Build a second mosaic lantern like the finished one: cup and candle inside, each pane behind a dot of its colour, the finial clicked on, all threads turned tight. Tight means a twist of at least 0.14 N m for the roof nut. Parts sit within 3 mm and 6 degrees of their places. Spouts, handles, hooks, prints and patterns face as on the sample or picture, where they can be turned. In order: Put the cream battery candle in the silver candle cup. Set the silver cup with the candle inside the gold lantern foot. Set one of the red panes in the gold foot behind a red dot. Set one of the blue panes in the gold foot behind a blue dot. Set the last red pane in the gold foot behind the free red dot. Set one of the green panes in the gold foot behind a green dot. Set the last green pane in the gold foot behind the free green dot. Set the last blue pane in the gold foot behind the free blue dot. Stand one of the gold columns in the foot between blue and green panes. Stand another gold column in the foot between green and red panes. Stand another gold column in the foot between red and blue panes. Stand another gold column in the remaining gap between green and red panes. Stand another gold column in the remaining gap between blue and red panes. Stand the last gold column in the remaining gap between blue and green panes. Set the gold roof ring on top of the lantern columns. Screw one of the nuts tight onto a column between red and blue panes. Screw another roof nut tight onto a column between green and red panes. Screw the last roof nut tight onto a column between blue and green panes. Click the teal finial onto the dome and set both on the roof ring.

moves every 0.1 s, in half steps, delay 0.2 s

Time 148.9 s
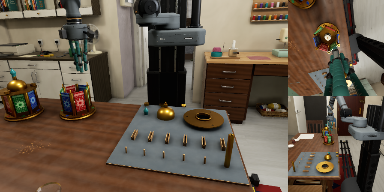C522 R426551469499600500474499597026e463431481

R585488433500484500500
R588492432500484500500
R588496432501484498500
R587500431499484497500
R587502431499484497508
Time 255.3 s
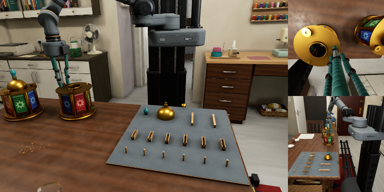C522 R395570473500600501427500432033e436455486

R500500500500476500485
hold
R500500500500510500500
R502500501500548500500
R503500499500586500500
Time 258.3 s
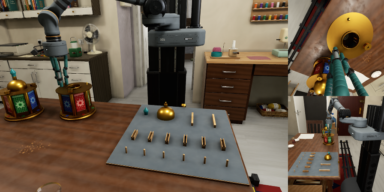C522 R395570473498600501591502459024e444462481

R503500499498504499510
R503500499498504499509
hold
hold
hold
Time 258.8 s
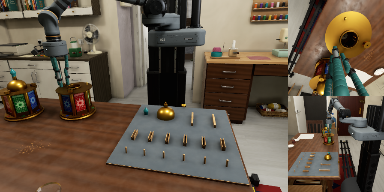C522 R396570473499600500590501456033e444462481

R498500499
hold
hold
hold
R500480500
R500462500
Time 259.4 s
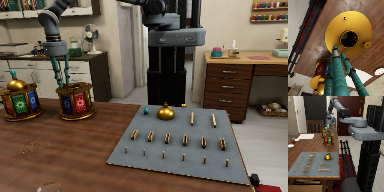C522 R395570473499600500590501456033e444462481

R500452500
R502458501
R500474500
hold
hold
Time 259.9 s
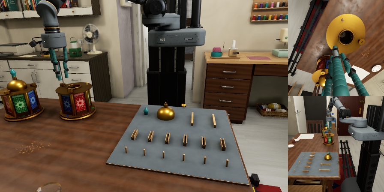C522 R396560473499600500590501456033e447456481

hold
hold
B499497505
B499491515
B498484526
B496477537
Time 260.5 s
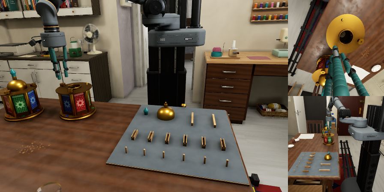C522 R396560472499600500590501457033e446456480

B494471546
R499500502 B492466554
B490462562
B487458569
B484455573
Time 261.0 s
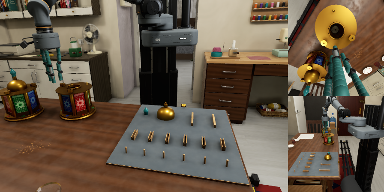C522 R394560455499600500596501472033e443456470

B480453577
B476453579
B474454579
B471456579
B469460577
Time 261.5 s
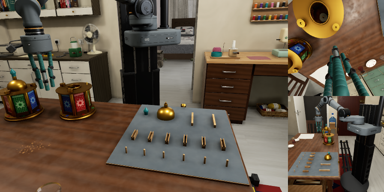C522 R398560430499600500600501500033e440456459

B470464573
B471468568
B472473561
B474478553
B478483545
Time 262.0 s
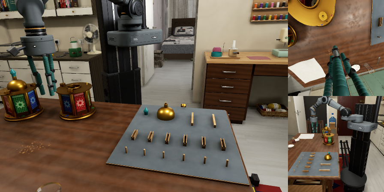C522 R409560415499600499596501527033e442456456

B482487536
B487492525
B493496514
hold
hold
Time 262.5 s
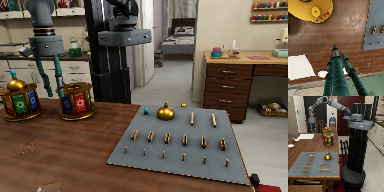C522 R417560412499600499591501540033e444456457

hold
hold
hold
R519500511497488501500
R542502523493472503500
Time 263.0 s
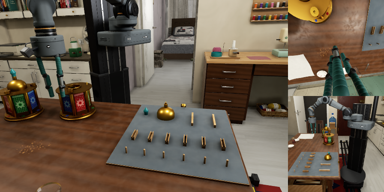C522 R418560412499600499591501541033e444456457

R570508535490456505500
R585516545489446507500
R591522551488440509500
R591522551488438509500
R592524549488438512500
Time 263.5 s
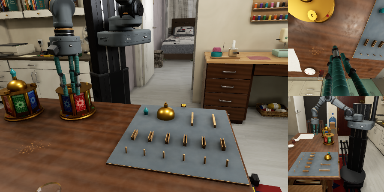C522 R433563420497599490571509569033e459448466

R590526548489440514500
R585524545489444514500
R577522542492450514500
R575522543493450515500
R577524542492448516500
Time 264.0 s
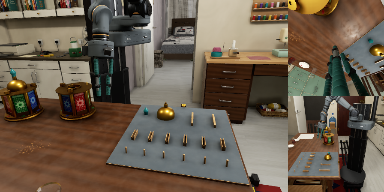C522 R457569432494597477523524594033e476446478

R581524544491448518500
R585526549491446523500
R591528551490444524500
R594528550491442527500
R592528549492444528500
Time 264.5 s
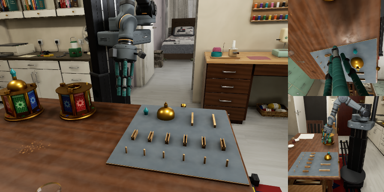C522 R479576444491593465472531591033e492454497

R592530549494444529500
R593530547493444531500
R592530549492446533500
R590528548492448533500
R590530548493448535500
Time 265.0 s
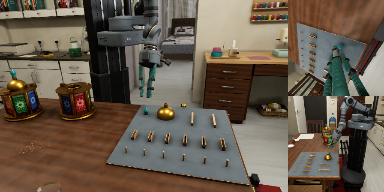C522 R504584457488587453423522560033e514462503

R593530547494448536500
R593530547494450536500
R591532546493450538500
R590534545494452541500
R584532539495456539500
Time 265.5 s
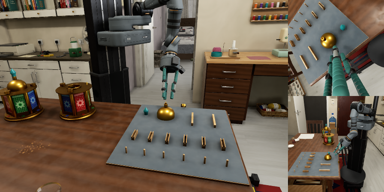C522 R529592470485579441401493516033e543475516

R568528530496466530500
R547522519497476520500
R523512509499488509500
R506504501501496503500
hold
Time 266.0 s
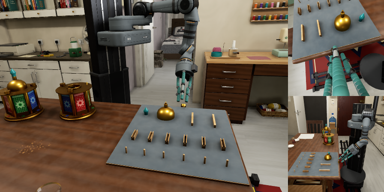C522 R547599478483572433407465485033e559487528

hold
R501500491498500499500
R500502484
R499506483498502499500
R498508487
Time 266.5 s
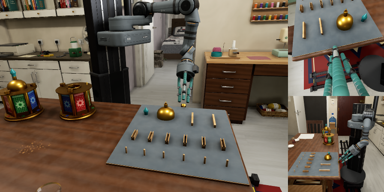C522 R548599476484572432408465485033e559487527

R499510490
R497512489
R496512491
R496510491e491510495
R500506493
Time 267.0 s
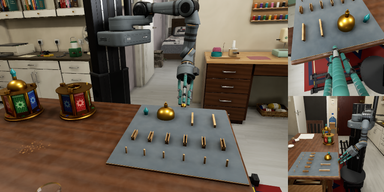C522 R547602473483571432408465486033e558490524

hold
hold
R498502499
hold
hold
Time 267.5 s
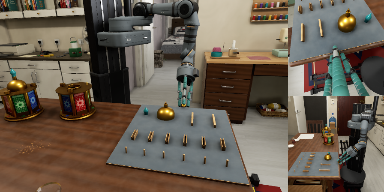C522 R547603472483571432407465486033e557491524

R500500500500500500485
hold
hold
hold
hold
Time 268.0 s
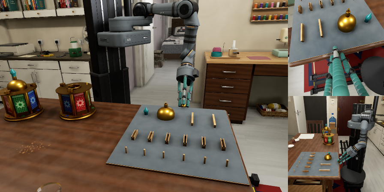C522 R547603472483571432407465486025e557491524

hold
R500500500500500500492
hold
hold
hold
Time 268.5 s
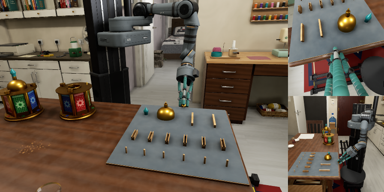C522 R547603472483571432407465486024e557491524

hold
R502492508
R502482513500498500500
R500462507502494504500
R498442499506490509500
R489424491510488511500
R483410485512486512500
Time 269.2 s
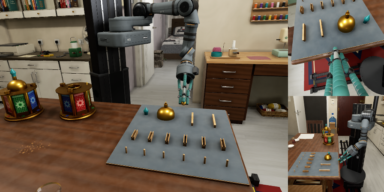C522 R547597473484572432409463482024e557483524

R476404478512486512500
R471406475511486513500
R464408471511484513500
R459410471512484512500
R452414471512482512500
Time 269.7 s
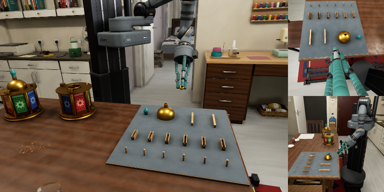C522 R541573469485577438416457466024e546454518

R448422473512482512500
R454440479510486511500e438438502
R466458486506488509500e453462511
R483478494
R494494499501498503500
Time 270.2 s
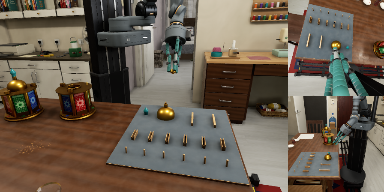C522 R529553462487582445427454449024e529434517

hold
hold
hold
hold
hold
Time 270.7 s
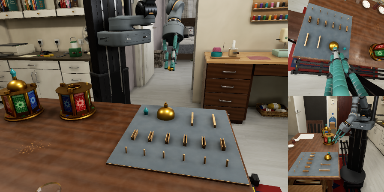C522 R527551462486582445429453447024e528434517

R498500496
R493502489503498499500
R487504483504494498500
R482506475507492497500e471500482
R475506471508492498500e467502478
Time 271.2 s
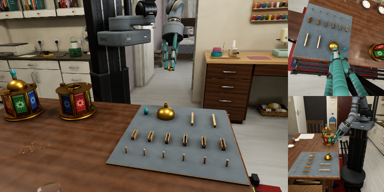C522 R526552460487583446430454446024e526434515

R471506466508488498500e461504476
R463506461508486498500e454502472
R451506461510484499500e449506469
R445506460513482498500e443508479
R442504465513482498500
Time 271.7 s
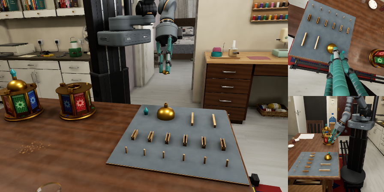C522 R518554452494587452435460435024e515434508

R438502471512482500500
R428502475512482500500
R420504477512480500500e439518484
R409502484512478503500e440506464
R407500488512478503500e440496456
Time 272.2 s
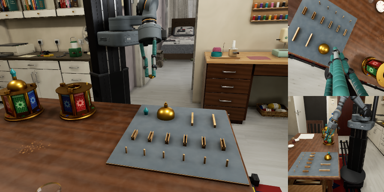C522 R501555443502593462448469421024e499438504

R414500495512480503500e444492457
R422500504512482503500e449490457
R423500512511482505500e450490463
R412500517512482503500e443488470
R393498529514478504500e431496475
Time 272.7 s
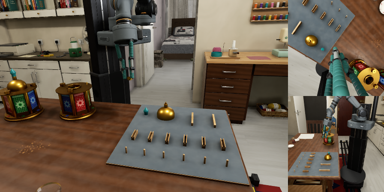C522 R477555443506596474464478409024e484436494

R373496547516474505500
R362494568516474508500
R366492585515474509500
R381492592515478509500e443500524
R402492588515482509500e460500527
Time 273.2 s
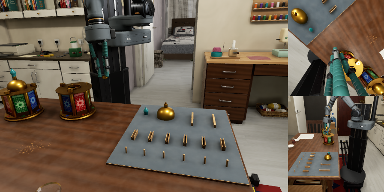C522 R445554456505599489486490401024e464434493

R427492577511486509500e471498525
R451492557508490507500e483498520
R471496536507494504500
R488498516
hold
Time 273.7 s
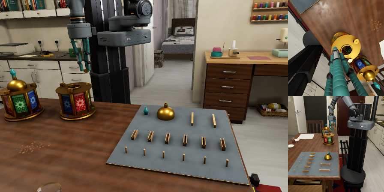C522 R425552476501600499501499400024e457434499

hold
hold
hold
hold
hold
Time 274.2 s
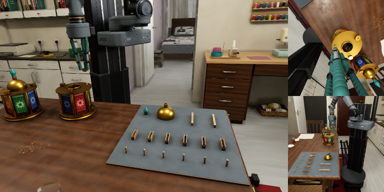C522 R424552477500600500501500400024e457434499

hold
R500522500500492500500
R500544500499484502500
R501554498499482502500
R503550499499484502500
R502530501499490502500
hold
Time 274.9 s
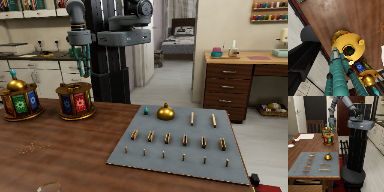C522 R424562477500600500513500401024e452440496

hold
hold
R500500500
R498504499499498497500
R498510499498494496500
R497514498496490495500
